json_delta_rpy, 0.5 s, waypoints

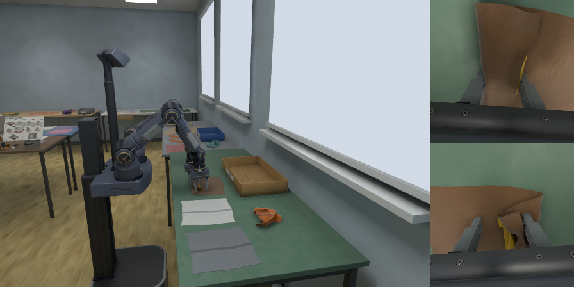R 481 -155 29, 8 3 -100, -100 -1 -8, 60. L 453 -14 16, 6 -15 -99, 100 2 5, 48. Base. Camera 312 -1622 688, 17 95 -25, 99 -17 0

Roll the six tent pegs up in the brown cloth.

{"right": {"position": {"x": 7.7, "y": 0.0, "z": 0.0}, "rotation": {"roll": 0.0, "pitch": -0.1, "yaw": 0.0}}, "left": {"position": {"x": -0.1, "y": 0.2, "z": -0.2}, "rotation": {"roll": 0.0, "pitch": 0.0, "yaw": -0.1}, "grip": 0.39}, "base": {"forward": 0.0, "left": -0.1, "turn_left": 0.0}}
